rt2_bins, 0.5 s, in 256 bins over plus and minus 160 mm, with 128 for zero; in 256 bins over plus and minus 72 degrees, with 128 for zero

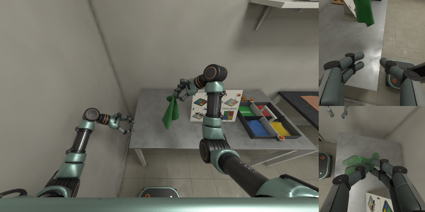R 591 -102 1230, 31 53 -79, 93 0 37, 0, tips 0 -10 146, 12 7 148, -12 3 147. L 484 178 1055, 11 -75 -65, -99 -14 -2, 32, tips 0 25 145, 12 -24 146, -12 -24 147. Base. Head 0 49. Camera 133 1 1655, 66 0 -75, 0 -100 0

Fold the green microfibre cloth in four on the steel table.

0 129 135 133 133 130 129 255 128 128 128 128 128 128 128 128 128 151 105 109 108 126 129 190 128 128 128 128 128 128 128 128 128 128 128 128 128 128
